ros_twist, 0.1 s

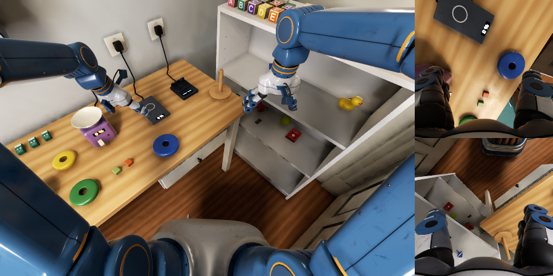R 484 -182 231, 0 0 -100, 0 100 0, 115, tips 0 -72 116, 15 70 117, -15 70 117. L 510 288 172, 22 -15 -96, -27 -96 9, 115, tips 0 72 116, 15 -71 117, -15 -71 117. Camera 89 -14 616, 57 4 -82, 5 -100 -1

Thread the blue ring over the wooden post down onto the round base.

right_twist: {linear: {x: 0.000, y: 0.000, z: 0.000}, angular: {x: 0.00, y: 0.00, z: 0.00}}
right_gripper: {position: 0.115}
right_thumb: {thumb_x: 0.000, thumb_y: 0.000, thumb_z: 0.000}
right_index: {index_x: 0.000, index_y: 0.000, index_z: 0.000}
right_middle: {middle_x: 0.000, middle_y: 0.000, middle_z: 0.000}
left_twist: {linear: {x: -0.043, y: -0.032, z: -0.033}, angular: {x: -0.29, y: -0.44, z: -0.43}}
left_gripper: {position: 0.115}
left_thumb: {thumb_x: 0.000, thumb_y: 0.000, thumb_z: 0.000}
left_index: {index_x: 0.000, index_y: 0.000, index_z: 0.000}
left_middle: {middle_x: 0.000, middle_y: 0.000, middle_z: 0.000}
